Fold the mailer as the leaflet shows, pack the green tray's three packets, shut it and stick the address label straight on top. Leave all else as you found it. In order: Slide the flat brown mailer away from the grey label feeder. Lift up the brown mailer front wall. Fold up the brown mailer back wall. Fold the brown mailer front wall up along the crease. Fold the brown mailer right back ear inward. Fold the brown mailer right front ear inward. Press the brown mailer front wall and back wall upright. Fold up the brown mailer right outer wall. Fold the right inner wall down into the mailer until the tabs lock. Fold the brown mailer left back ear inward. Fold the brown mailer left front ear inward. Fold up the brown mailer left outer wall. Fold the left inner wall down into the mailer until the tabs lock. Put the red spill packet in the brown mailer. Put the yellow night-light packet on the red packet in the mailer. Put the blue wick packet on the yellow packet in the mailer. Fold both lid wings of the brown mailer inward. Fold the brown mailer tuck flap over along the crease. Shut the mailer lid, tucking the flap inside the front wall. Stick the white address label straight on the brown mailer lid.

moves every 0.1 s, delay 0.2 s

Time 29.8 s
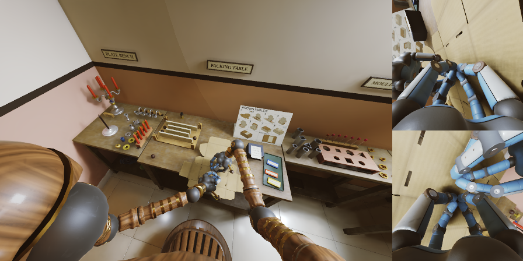C548 R534742359453586481420468551011t500484674i512501678m500515679r486500676e574673269 L536742342557558559522558421005t500510677i515500679m501487679r489497677e405674258

Rt500474509r493499504 Lt500512505r488508505
Rt500474508r500499502 Lt500512505r487508505
Rt500474508r506500500 Lt500512506r486508506
Rt500474508r507500499 Lt500513506m497496502r485508506
Rt500474508r507501499
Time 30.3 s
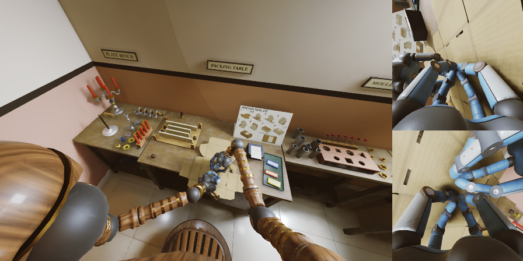C548 R534741359453587481420468551018t500477675i511501677m500515679r484499677e574673269 L536741343557558559522558422007t500512677i515500679m500486678r489499677e405674258

Rt500474508r500501501 Lt500514506r484508506
Rt500474508r497500501 Lr483508507
Rt500474508r496500501 Lt500515507
R503498495t500474508 Lr482508507
R506481494t500474508r498500501 Lt500515507m499496502r481508507
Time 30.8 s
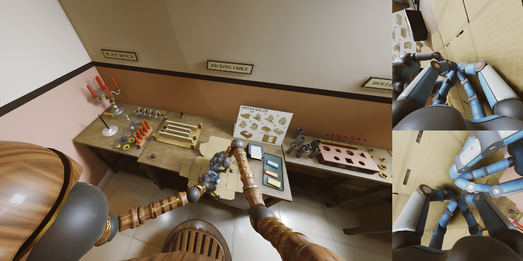C548 R534741359454587481420468551021t500474674i511501677m500515679r487499677e574673269 L536741343557558559522558422008t500513677i515500679m499486679r489500677e405674258

R510466495500501501500t500474506 Lt500516507r481508507
R517459498501505502500t500473502 Lr480508507
R524462502501510502500t500472501 Lt500516507m501501499
R530471504501514503500t500472499 Lm502503499r479508508
R534478505501517504500t500472496 Lt500517507m502503499
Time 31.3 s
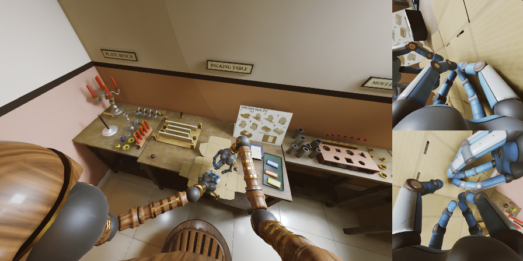C548 R540725359451586486425467557066t500429683i515500679m500515679r485499678e575675265 L536741343557558559522558421012t500513678i515500679m498482680r488501678e405674259

R535481507502518504500t500473494r500501501 Lr479507508
R535482507502518504500t500473492 Lr478507508
R534484506501518504500t500474489 Lt500517507
R534484506501518504500t500477489 Lr477506508
R534483507502518504500t500484492
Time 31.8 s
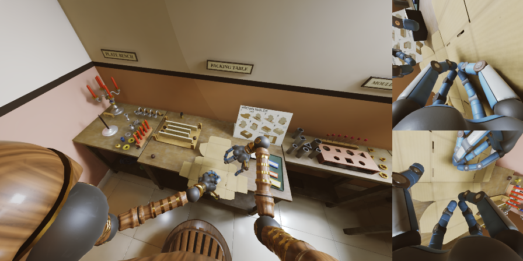C548 R559714363444582506451460578111t500384673i515500679m500515679r485500679e577676259 L536741343557558559522558421009t500514678i515500679m500485679r488501678e405674259

R533483507502518504500t500490496 Lt500517507r476506508
R533484506501518503500t500493497 Lt500518507
R533484506501518503500t500492496 Lr476505508
R533484507502518504500t500492495 Lr475505508
R533485511502518504500t500492495
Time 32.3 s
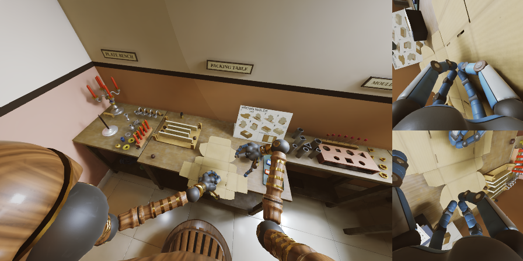C548 R577705368444578528483456588132t500364663i515500679m500515679r485500679e579677256 L536741343557558559522558421010t500514678i515500679m500485679r488501678e405674259

R532489519502518505500t500492495 Lr474504509
R529496529503516505500t500493494
R522506539504513505500t500495495 Lt500517508
R517512546504510506500 Lt500516508r474503509
R513515548504508506500 Lt500516507
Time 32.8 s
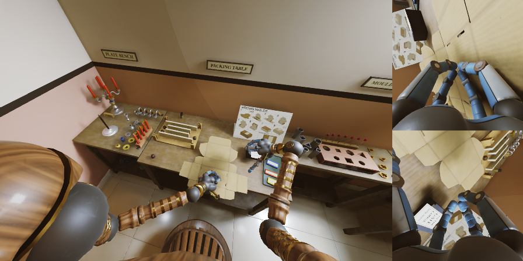C548 R593701383449571548515452587144t500351654i515500679m500515679r485500679e583675260 L536741343557558559522558421010t500514678i515500679m500485679r487501678e405674259

R511516549504507505500t500498499
R510516549504507504500 Lr474503509
R506517545504506504500
R499520538504502503500t500502501 Lr473503509
R491523530504497501500
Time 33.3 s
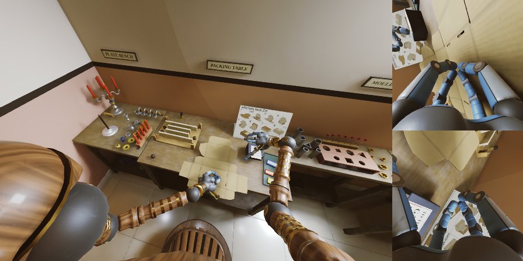C548 R599709410448562558531450581146t500349653i515500679m500515679r485500679e589667275 L535741343557558559522558421009t500514679i515500679m500485679r487500678e404674258

R485523522504494499500 Lt500516506
R484519514503494498500t500498499
Lr472503509
R497502500t500499499
Rt500502501
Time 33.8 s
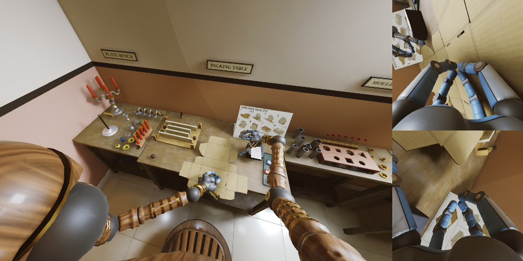C548 R593719420443558558525446580146t500349653i515500679m500515679r485500679e592661286 L536741342557558559522558421010t500514678i515500679m500485679r487500679e405674258

Rt500501500 Lr472504509
Rt500499499
Lr471504509
R498501501
hold
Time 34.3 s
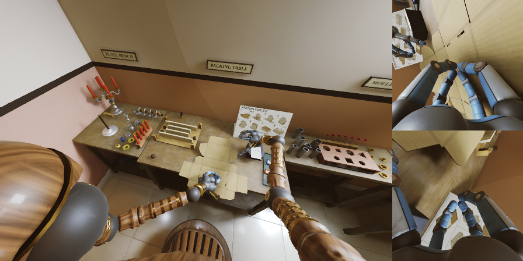C548 R593719420443559558525446580146t500350653i515500679m500515679r485500679e591661286 L536741343557558559522558421010t500514678i515500679m500485679r486500679e405674258

hold
hold
R491503503500498500500 Lt500515506
R483505506500497500500 Lr470504509
R482503506498499503500
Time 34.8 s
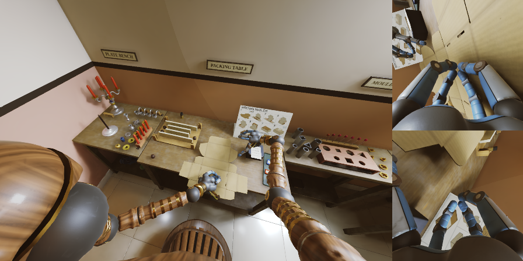C548 R591720421442559557524445580146t500349652i515500679m500515679r485500679e591660287 L536741343557558559522558422010t500514678i515500679m500485679r486500679e405674258

R486500503495502506500
R490499498492505510500t500499499
R492500493490508512500t500497497
R495500488490510513500t500495495 Lr472506509
R495501483490510513500 Lt500514506r472507509
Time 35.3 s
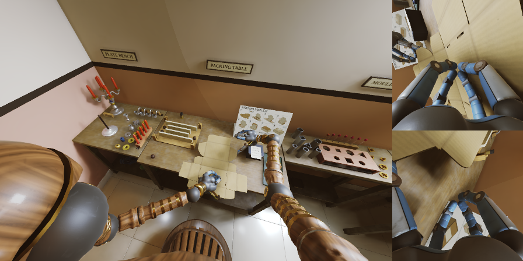C548 R584720421438557554535459584147t500348651i515500679m500515679r485500679e590659289 L536741343557558559522558422010t500515678i515500679m500485679r485498679e405674258

R492502477491509511500t500499499
R487504472492507509500t500503503
R485506469492504506500t500506506 Lr472508509
R484508470493502504500t500507507 Lr473508509
R484513473493499502500t500504504 Lt500513506r473509509
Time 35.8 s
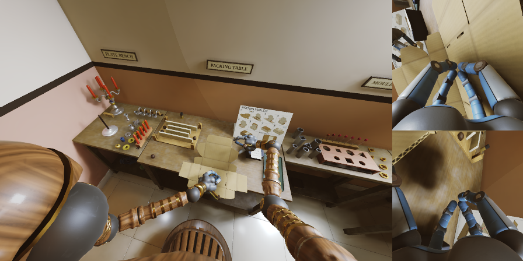C548 R579722408436555553553482583146t500349652i515500679m500515679r485500679e584668276 L536741343557558559522558422010t500515678i515500679m500485679r485498679e405674258

R483518475492497500500t500499499
R480515477493496494500t500495495
R476511477496494489500t500493493 Lr473510509
R473505480498494485500t500491491
R476501485500495485500 Lr474510509
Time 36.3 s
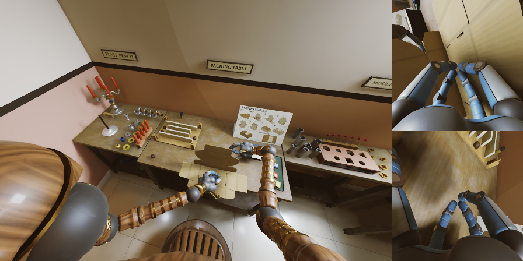C548 R569730394438565543548488587143t500352656i515500679m500515679r485500679e578674266 L536741343557558559522558422010t500515679i515500679m500485679r485498679e405674258

R494500496500498496500 Lt500512505
R513501507499502509500t500498498 Lr474511508
R525499515501505515500t500500499
R527493520504505514500t500503503 Lt500511505
R524485524507504509500t500505504
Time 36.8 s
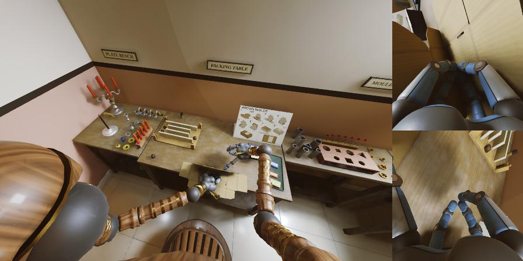C548 R569730394438566543548489587148t500347650i515500679m500515679r485500679e579674266 L536741343557557559522558422010t500515679i515500679m500486679r485499679e405674258

R521479528509503504500t500501501 Lr475512508
R519481531510500498500t500497497
R518486532510497493500t500494495
R517489533510495491500t500498499 Lt500510505
R515492531510494490500t500502502 Lt500510504r475513507
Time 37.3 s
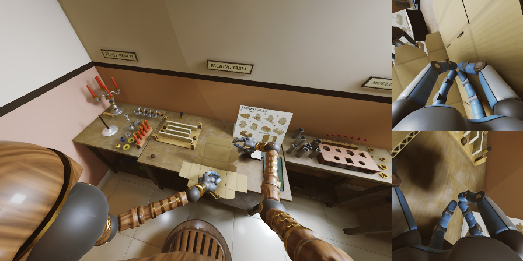C548 R580721410436555553550477584148t500347650i515500679m500515679r485500679e585667278 L536741343557557559522558422010t500515679i515500679m500486679r485499679e405674258

R509495519t500505504
R503498505502499498500
Rt500501500 Lr476514508
Rt500497497
Rt500495496
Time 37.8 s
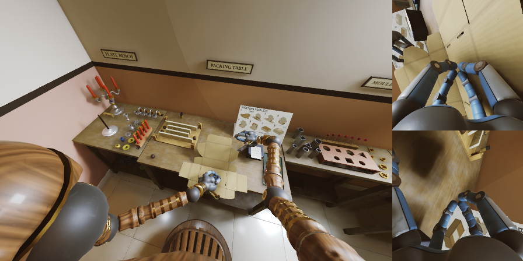C548 R584719419437555555542465584141t500354656i515500679m500515679r485500679e589661286 L536741343557558559522558422010t500515679i515500679m500486679r485499679e405674258

Lt500509504
L496507499t500515504i505500500m500494500r470514506
L493500496t500523503i511500500m500488500r463514505
L490490493t500529502i516500500m500484500r456513503
L488481493t500531500i518500500m500482500r453511500
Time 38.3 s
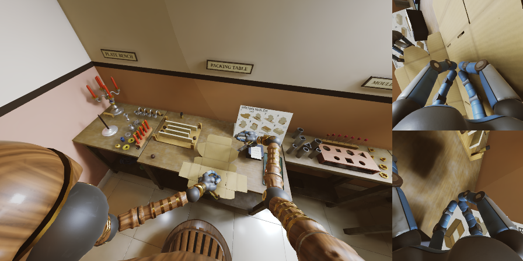C548 R584719419437555555542465584146t500349652i515500679m500515679r485500679e588661285 L535739342557557559522558422023t500523680i519500679m500481679r479502679e403674257

L486474496t500527497i519500500m500482500r456508497
L483470499t500509498i519500500m500481500r466507495
L482467500500500499500t500502499i518500500m500482500r489495497
L481466501t500497500r512490501
L485474501r519489502e482489508
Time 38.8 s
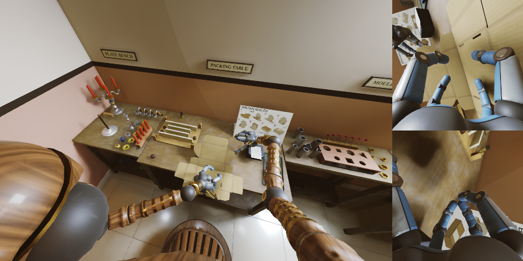C549 R584719418437555555542465584146t500349652i515500679m500515679r485500679e588662285 L527725340557558558522558421083t500556678i547500679m500453679r426512677e392668258

L493488499r516493501e491495507
Le499499503
hold
hold
L500500499
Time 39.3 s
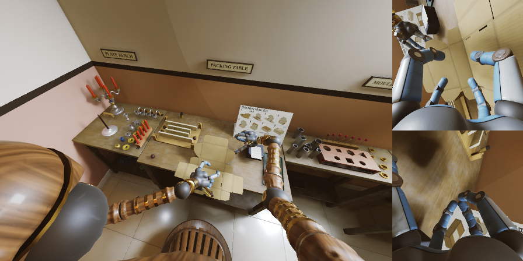C549 R584719418437555555542465584146t500349652i515500679m500515679r485500679e588662285 L523718340557558558522558421088t500554678i554500679m500447679r445500678e387665260

hold
R500499498
hold
hold
R500499499
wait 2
L500499500
R500499499 L500498501501499499500
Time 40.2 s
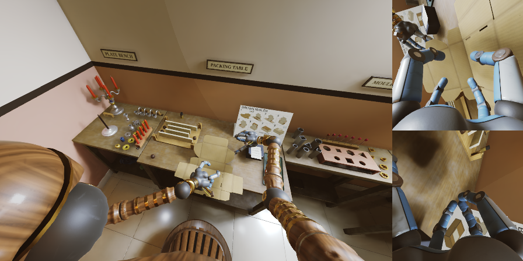C549 R584719418437555555542465584146t500349652i515500679m500515679r485500679e588662284 L523718340557558559523558421088t500554678i554500679m500447679r446500678e387665260

L500497501
L500495502502499498500
L500493504503499497500
L500491506503499496500
L500490506503498496500
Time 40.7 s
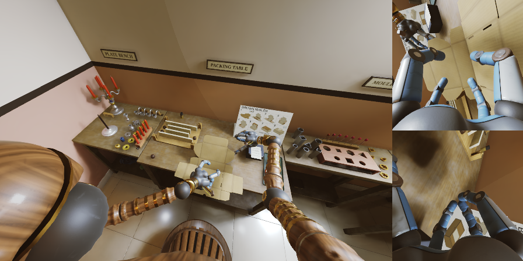C549 R584719418437555555542465584146t500349652i515500679m500515679r485500679e588662285 L523716342558554561526559423088t500554678i554500679m500447679r446500678e388666258

L500488507504498495500
L500486508505498495500
L499485508505498494500
L499483508506498493500
L499481508507499493500
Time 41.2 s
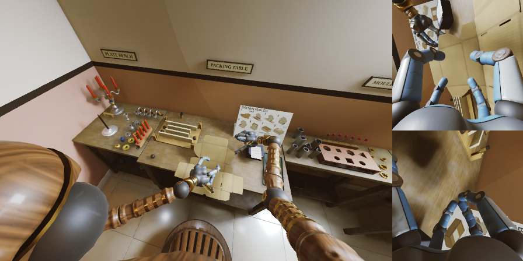C549 R584719418437555555542465584146t500349652i515500679m500515679r485500679e588662285 L523709347560544567534562429088t500554678i554500679m500447679r446500678e388666253

L499480508507499493500
L499479507507499493500
L499478507507499493500
L500478506508500493500
L500478504508501493500e508503485
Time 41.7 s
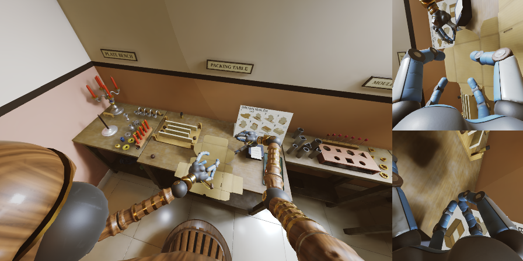C549 R584719418437555555542465584146t500349652i515500679m500515679r485500679e588662285 L523697352563527573544565438088t500554678i554500679m500447679r446500678e391668245

L499477503508501493500e508503485
L499477502509502494500e510503484
L500478501509503494500e512504483
L500480499508503495500
L500482498507503496500
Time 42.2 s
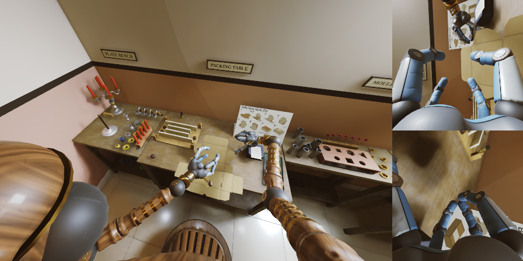C549 R584719418437555555542465584146t500349652i515500679m500515679r485500679e588662285 L523684354567508573549569447088t500554678i554500679m500447679r446500678e396669236

L501483496507504497500
L502485495507505498500e516504485
L502488495507506499500e518504484
L502491494506506500500e519504485
L503493494505506501500e519504487
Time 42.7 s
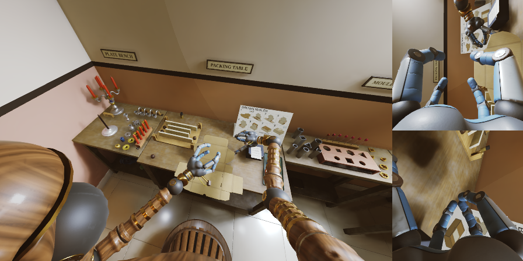C549 R584719418437555555542465584146t500349652i515500679m500515679r485500679e588662285 L524675352573496568548573452088t500554678i554500679m500447679r446500678e403670227

L503497494504506502500e518504489
L502501493503506503500e518504490
L501504494502506504500e518504490
L501507495501506505500e519504492
L500510496500506506500e519503494
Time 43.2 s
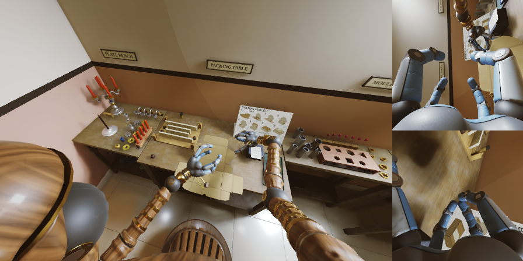C549 R584719418437555555542465584146t500349652i515500679m500515679r485500679e588662285 L526674349581495559539579452088t500554678i554500679m500447679r446500678e413672220

L499513496499505507500e519503495
L497515497498505508500e518503495
L496517497496504509500e518504496
L494519498496503509500e518504497
L492520499495503509500e518503499
